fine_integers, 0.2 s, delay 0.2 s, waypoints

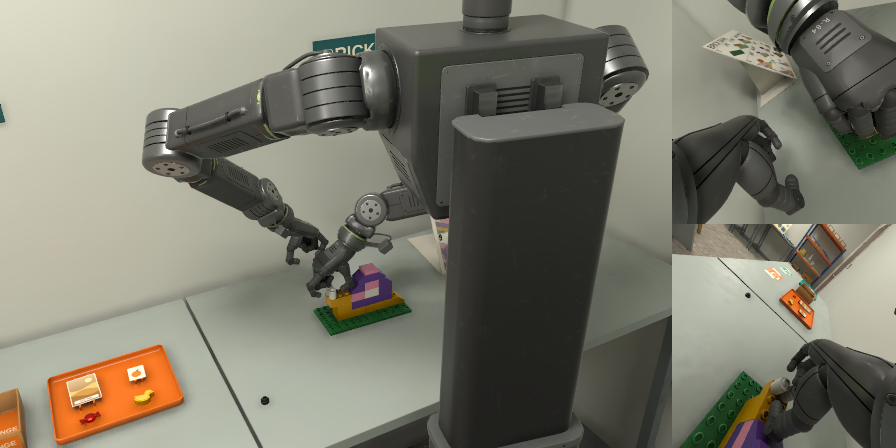R 330 172 70, 1 4 -100, -18 98 3, 28, tips 13 12 90, 13 67 91, 5 37 62, -8 34 54, -19 33 48. L 443 198 93, 0 0 -100, -35 94 0, 25, tips 14 -14 91, 14 -66 91, 5 -37 62, -8 -34 56, -18 -33 50. Base. Camera -761 405 817, 86 -20 -46, -24 -97 -3
33016,17222,6956,-2778,31114,563,2765,1307,1157,9031,1303,6677,9146,538,3687,6207,-840,3416,5383,-1857,3326,4758,44268,19777,9304,-5571,30884,-5,2497,1350,-1362,9086,1353,-6555,9146,529,-3684,6223,-812,-3354,5562,-1798,-3275,4986,0,0,0

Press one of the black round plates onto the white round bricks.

33017,16958,11256,-2786,31154,499,2731,1342,1045,9059,1291,6692,9148,539,3696,6210,-842,3441,5534,-1841,3323,4889,44284,19777,9277,-5570,30882,17,2492,1356,-1311,9089,1395,-6545,9135,531,-3685,6234,-812,-3355,5572,-1757,-3271,4902,26,4,1
